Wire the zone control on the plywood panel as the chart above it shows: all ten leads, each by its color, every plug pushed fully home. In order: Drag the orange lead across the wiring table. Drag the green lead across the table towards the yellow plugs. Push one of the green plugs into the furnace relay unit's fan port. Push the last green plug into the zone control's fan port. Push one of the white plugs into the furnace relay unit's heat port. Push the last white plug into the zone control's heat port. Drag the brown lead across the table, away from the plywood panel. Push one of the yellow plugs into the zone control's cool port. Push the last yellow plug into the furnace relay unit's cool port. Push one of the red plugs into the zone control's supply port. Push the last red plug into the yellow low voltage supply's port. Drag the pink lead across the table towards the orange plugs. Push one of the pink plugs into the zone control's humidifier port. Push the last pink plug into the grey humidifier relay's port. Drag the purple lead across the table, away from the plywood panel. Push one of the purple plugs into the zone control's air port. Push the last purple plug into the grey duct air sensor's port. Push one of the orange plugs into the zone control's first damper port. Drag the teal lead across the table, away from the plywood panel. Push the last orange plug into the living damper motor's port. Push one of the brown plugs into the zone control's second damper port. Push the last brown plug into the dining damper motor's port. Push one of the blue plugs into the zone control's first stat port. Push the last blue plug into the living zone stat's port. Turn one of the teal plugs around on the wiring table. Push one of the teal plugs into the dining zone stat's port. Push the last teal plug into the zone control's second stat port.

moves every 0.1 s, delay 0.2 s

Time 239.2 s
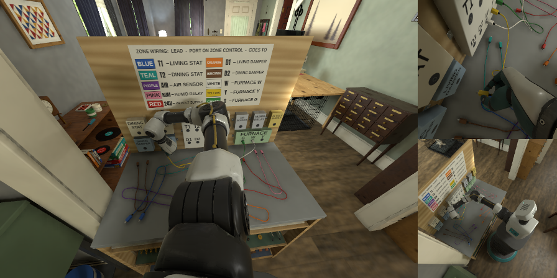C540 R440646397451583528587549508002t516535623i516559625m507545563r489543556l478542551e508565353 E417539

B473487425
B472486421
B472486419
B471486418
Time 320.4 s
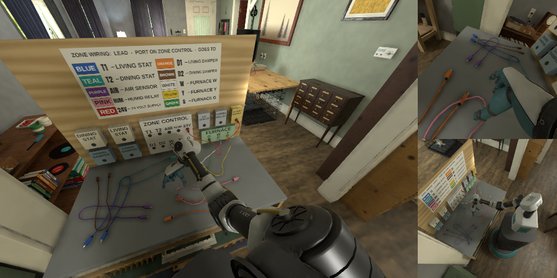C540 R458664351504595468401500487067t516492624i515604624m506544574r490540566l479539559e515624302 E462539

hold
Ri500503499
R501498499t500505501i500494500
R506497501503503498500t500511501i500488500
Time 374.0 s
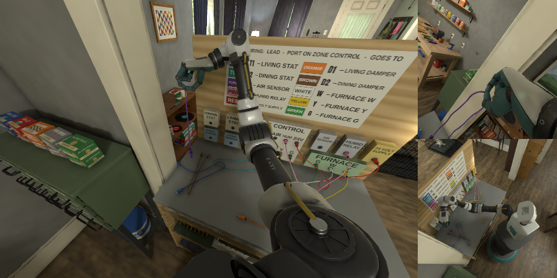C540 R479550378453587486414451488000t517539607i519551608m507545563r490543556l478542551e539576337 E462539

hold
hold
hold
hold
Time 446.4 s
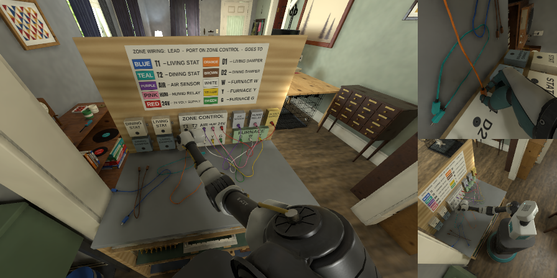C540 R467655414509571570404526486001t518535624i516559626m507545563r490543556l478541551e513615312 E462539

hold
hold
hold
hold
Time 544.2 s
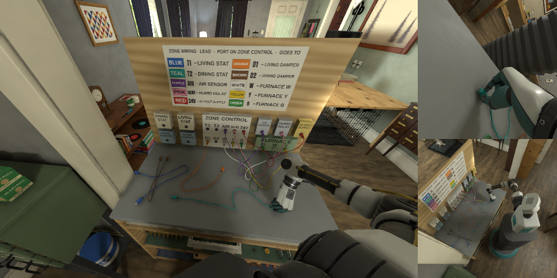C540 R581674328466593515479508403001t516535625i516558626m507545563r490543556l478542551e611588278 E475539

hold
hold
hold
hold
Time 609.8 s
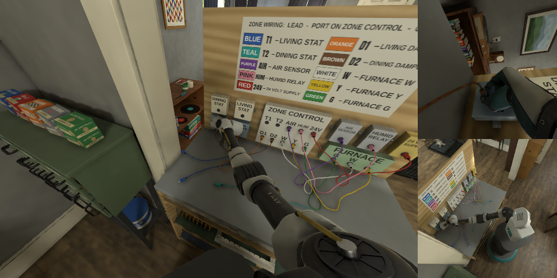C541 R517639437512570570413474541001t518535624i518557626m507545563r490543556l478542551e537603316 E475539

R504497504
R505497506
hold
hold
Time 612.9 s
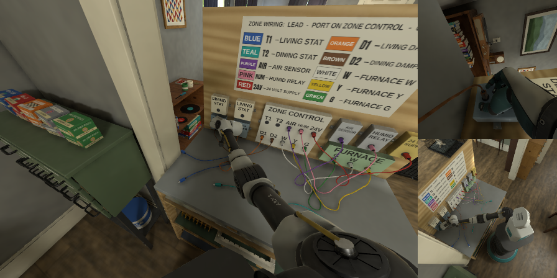C541 R516639435511571569413473541023t514519625i515571625m506543574r490540566l479539560e537606314 E475539

hold
hold
Rt500504500i500496500
hold
Rt500504500i500495500
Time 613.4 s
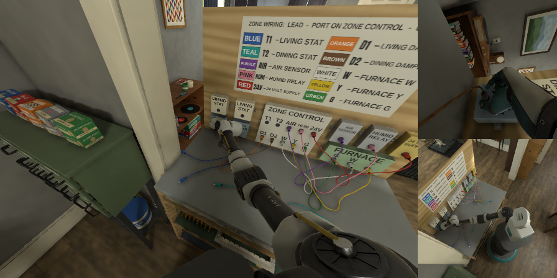C541 R515639435511571569413473541017t515524624i515570625m506543574r490540566l479539560e537607313 E475539

Rt500504500i500495500
Rt500504500i500495500
Rt500504500i500495500
Rt500504500i500495500
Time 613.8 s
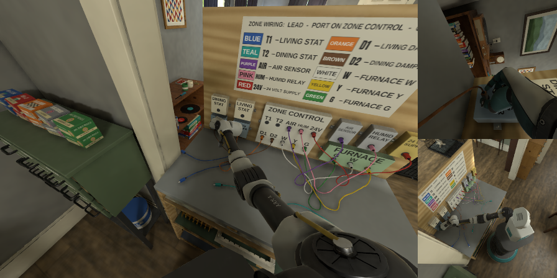C541 R515639435511571569413473541009t515529624i515563625m506543574r490540566l479539560e537607313 E475539

Rt500504500i501495500
Rt500499500i501495500
Rt500501500i500498500
Rt501510497i501491496m500500499r500500498l500500498
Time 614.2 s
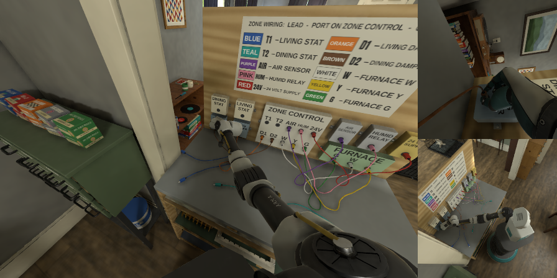C541 R515639435511571569413473541003t515532625i516558626m506543574r490540566l479539560e537607313 E475539

Rt502520493i503483492m500500497r500500497
Rt503526490i504478490l501500497
Rm500500497r500500497
Rm500500497r500500497l501501497
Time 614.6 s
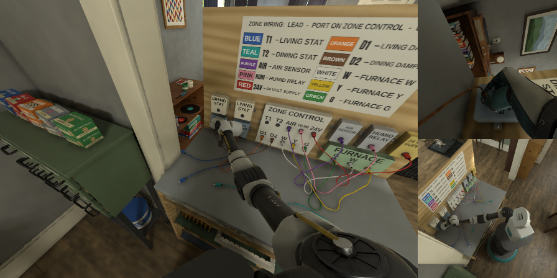C541 R515639435511571569413473541001t515533624i516556625m506544572r490540564l479539558e537607313 E475539

Rt502523491i503478490m500500497
Rm500500497r499500497l500500498
Rm500500497l500500498
Rt503523491m500500497r500501497l500500498
hold
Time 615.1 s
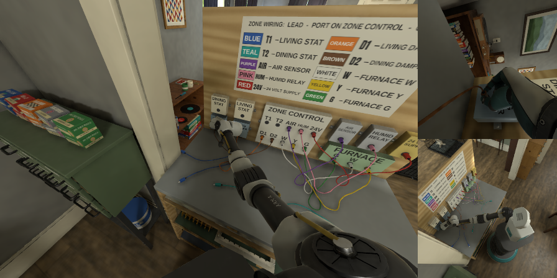C541 R515639435511571569413473541001t515534624i517556625m506544568r490540560l479540554e537607313 E475539

Rm500500497r500501498l500501498
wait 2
R500497500m500501499r500501499l500501499
R501497501500499500500
R503497503500498500500
R504497505501498500500
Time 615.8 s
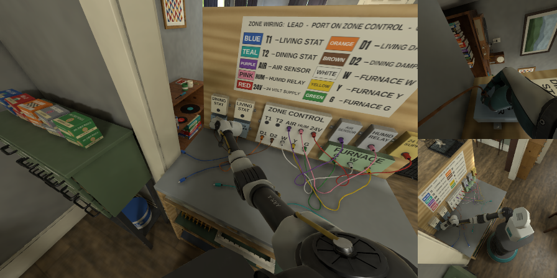C541 R515639435511571569413473541001t515534624i517556625m507544563r490542557l478541551e537607313 E475539

R504497506501498500500
R505497506
R504497505501499499500
hold
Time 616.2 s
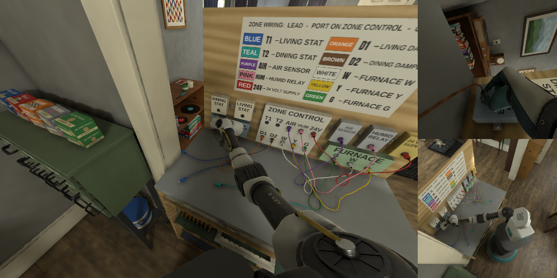C541 R516639436509571570412473539001t518534624i517556625m507545563r490542556l478542551e538604316 E475539

hold
hold
hold
R504497502501499500500t498523491r499501499
R504497501501498500500
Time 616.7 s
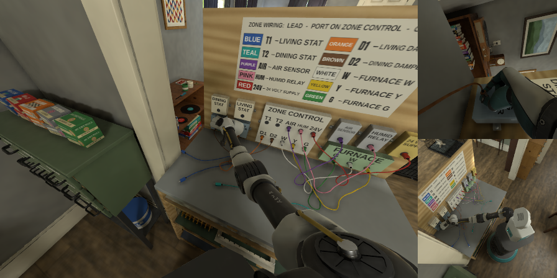C541 R516639437508571570411473538001t518534624i517556625m507545563r490542556l478542551e538603317 E475539

R504498502501498499500
R504498503501498499500
R504497503
R504497504
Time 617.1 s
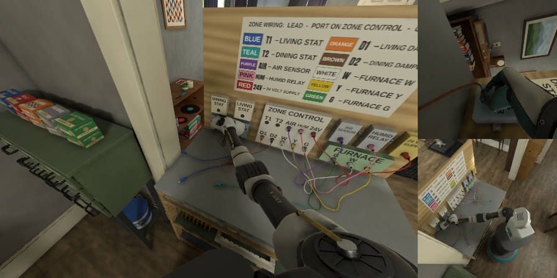C541 R516639436507571570411473536001t518534624i517556625m507545563r490543556l478542551e539603317 E475539

R504497505
R505497506
hold
Rt500523491
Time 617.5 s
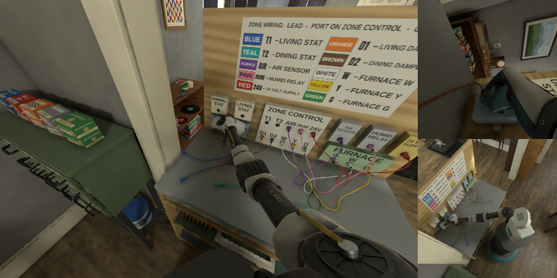C541 R516639437506571570410473535001t518534624i517556625m507545563r490543556l478542551e539602318 E475539

hold
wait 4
R505498506
hold
hold
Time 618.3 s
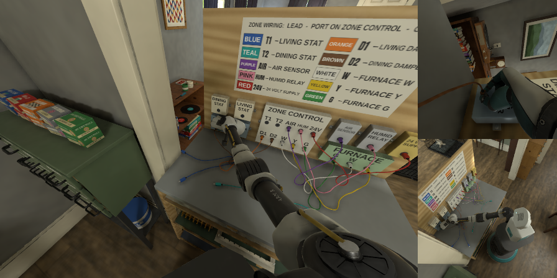C541 R517639437506571570410473535001t519534624i517556625m507545563r490543556l478542551e539601318 E475539

R505498506
hold
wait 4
R503498503501500499500t499512496i501488495
R502498501500500500500t499500500i500499500
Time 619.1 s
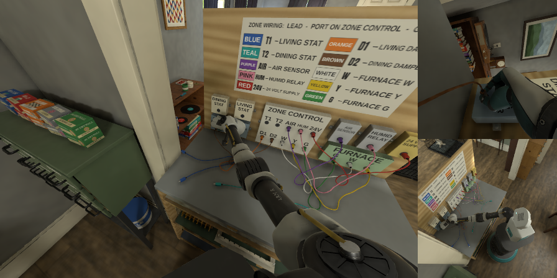C541 R517639438505572570410473535001t520535624i517556625m507545563r490543556l478542551e539600319 E475539

R500498498t500498500i500502500
R498497495t500496500i501504500
R497494492t499490500i500511499m500500502r500499502l500499501
R497490490t497491500i499512499m500500504r500498506l501497503
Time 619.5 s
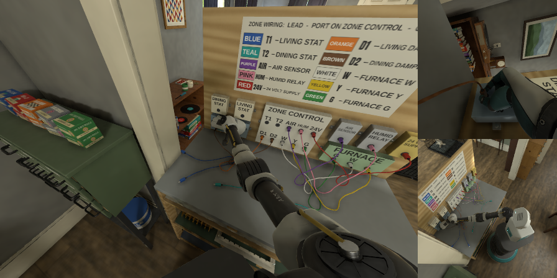C541 R517639436505572569410473535004t520533624i517559626m507545563r490543556l478542551e539601317 E475539

R496485486500499500500t496495500i498508500m500500506r500499504l500499504
R495482481i499502500m500500506r501498504l500499503
R494478474m500500506r500499505l500501504
R493477469498500501500i500499500m500499504
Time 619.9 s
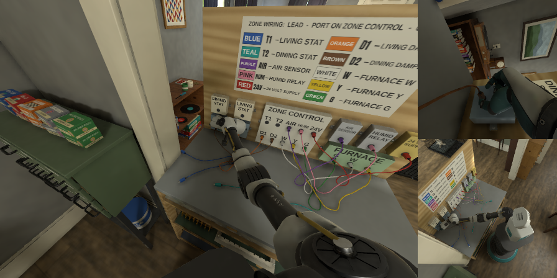C541 R515635433505572569410473534018t517524624i515570625m507545568r490541560l478540554e540606314 E475539

R490475466493501505500m500499503r500501503
R487476465489501508500r500500502l500500501
R485482465485502510500t499500500r500500501
R485490466483502511500
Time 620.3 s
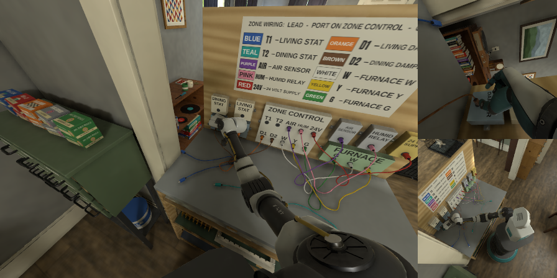C541 R512627421503575566411472536017t516524624i515570625m507543573r490540565l478541558e544614307 E475539

R484495466482502512500l501499501
R484498466482501511500
R483500466481501511500
R483502467481502511500l500499501
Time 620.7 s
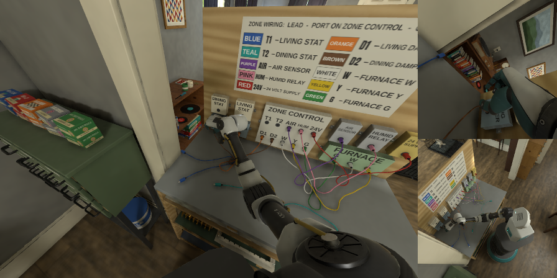C541 R506625408492587548417468545017t515524624i515570625m507543574r490540566l478540559e545617304 E475539

R483506467481503511500
R484509468482503510500
R485512469482502510500
R485514470481502510500
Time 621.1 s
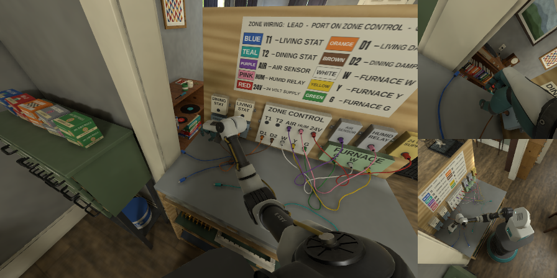C541 R499627395480594527423468555017t515524624i515570625m507543574r490540566l478539560e546620301 E475539

R485516470481503510500
R485515471481503509500
R485515470481503509500
R484514470481503509500
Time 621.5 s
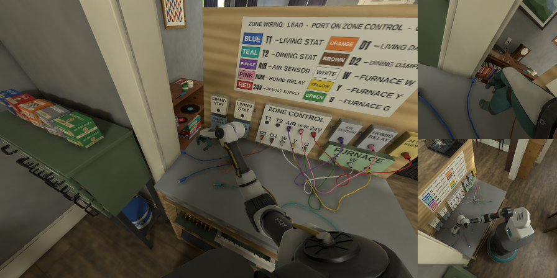C541 R493633383468595504429473565017t515524624i515570625m507543574r490540566l478539560e547623296 E475539

R484514469481504509500
R484514470481504508500
R484514469481504508500
R484513470482503508500
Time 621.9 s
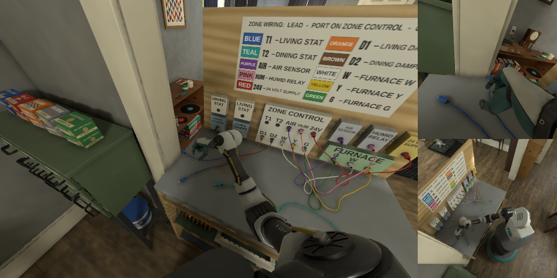C541 R487639371457589483435483574017t515524624i515570625m507543574r490540566l478539560e547627291 E475539

R484512470483503508500
R486511473484503507500
R489508478488502505500
R492505483491502504500
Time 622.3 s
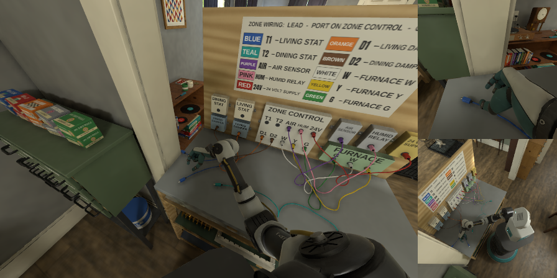C541 R481644360447577465440494580017t515524624i515570625m507543574r490540566l478539560e546631285 E475539

R496502490495501502500
R498500495
hold
hold
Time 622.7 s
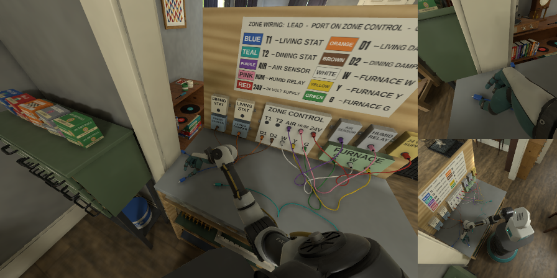C541 R478646354443571459442500581017t515524624i515570625m507543574r490540566l478539560e546633281 E475539

hold
R495503496
R490508493
R487512491
R487511491
R490512492
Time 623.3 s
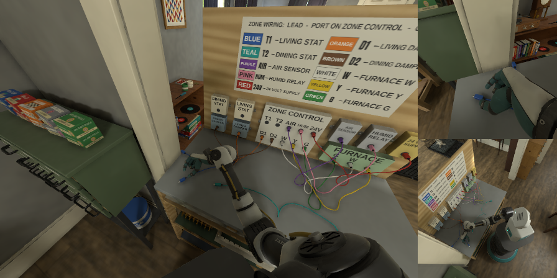C541 R476647353443571458442500581017t515524624i515570625m507543574r490540566l478539560e543633280 E475539

R492512493
R495511495
R497507497
R499504498
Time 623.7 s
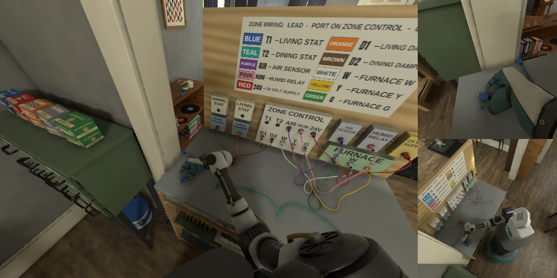C541 R472653350443571458441500581017t515524624i515570625m507543574r490540566l478539560e540635276 E475539

R499501499
hold
R499500499
Rt500503500i500497500
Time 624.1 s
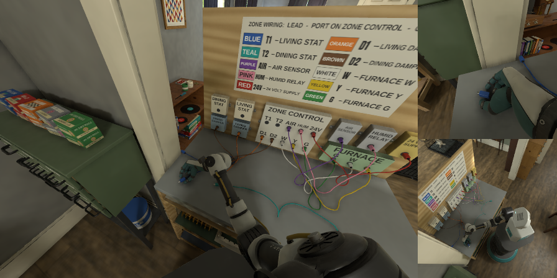C541 R472655350443571458441500581017t516524624i515569625m507543574r490540566l478539560e539635276 E475539

Rt500509499i501492499m500500498r500500498l501501498
Rt500514497i501487497m500500497r500500497
Rt500509498i501491498m500500497r500500497l501500497
Rt498492501i499508501m499500502r500500502l500500501
Rt498487502i498511502m499500502r500500502
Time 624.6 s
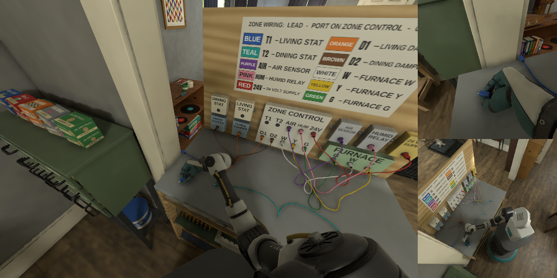C541 R472655350443571458441500581002t517534622i516560623m507543571r490540564l479540558e539635276 E475539

Rt498486502i499510502m500500502r500500502l500500502
Rt498490501i499506501m500500501r500500501
Rt499504501i500498501
Rt499507500i500496500
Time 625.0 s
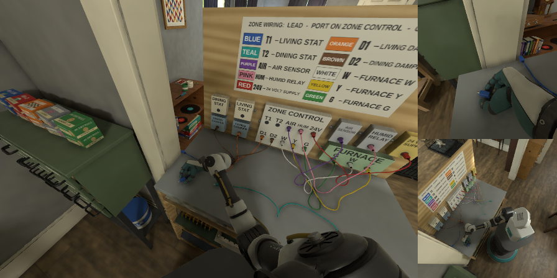C541 R472655350443571459442500581018t516523624i516569625m506543573r490540566l479539559e539635276 E475539

Ri500495500
Rt499507499i500493499
Ri500494500
Rt499504500i500495500
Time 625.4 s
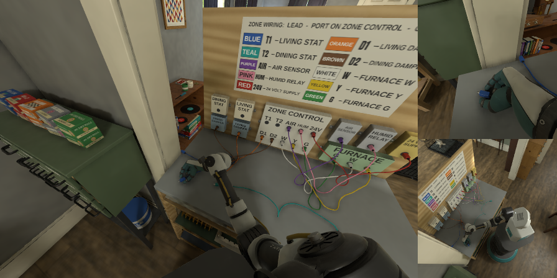C541 R472655350443571459442500581012t516528625i516566626m506543574r490540566l479539559e539635276 E475539

Rt499503500i500495500
Rt499504500i500494500
Rt499505500i501494500
Rt499503500
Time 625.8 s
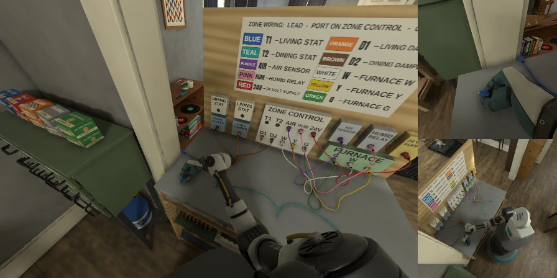C541 R472655350443571459442500581004t516532625i516560626m506543574r490540566l479539559e539635276 E475539

Rt500508497i502490496m500500499r500500499
Rt501517493i503481492m500500497r500500497l500500497
Rt501524490i504476488l501500497
Ri503478489m500500497r500500497
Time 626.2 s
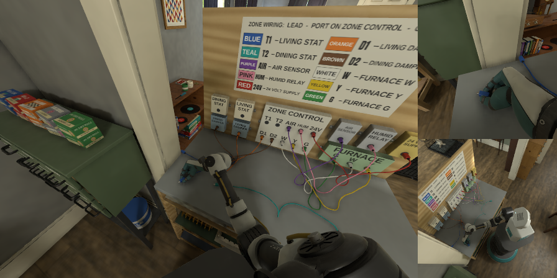C541 R472655350443571459442500581001t517534625i517557626m506543573r490540565l479539559e539635276 E475539

R500495500i503477489m500500497r500500497l501501498
R502488502m500500497l500500498
R503477504500501501500t501521493i503480492m500500497r500500497l500500498
R504467507499502503500t502514496i500487496m500500497r500500497l500500498
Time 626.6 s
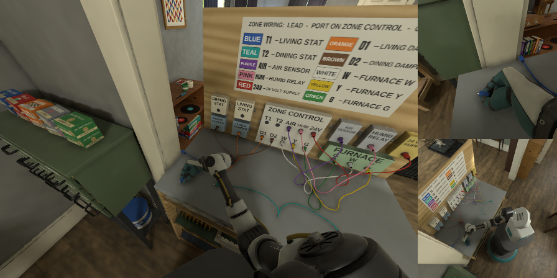C541 R472655350443571458442500581000t516534624i518556625m506543569r490540561l479540555e539635276 E475539

R503458509497504506500t501511497i501489496m500500497l500501498
R502449511495506510500m500500497r500501498l500501498
R501444510494508512500l500501498
R500441508493509514500i502488496m500501498r500501499
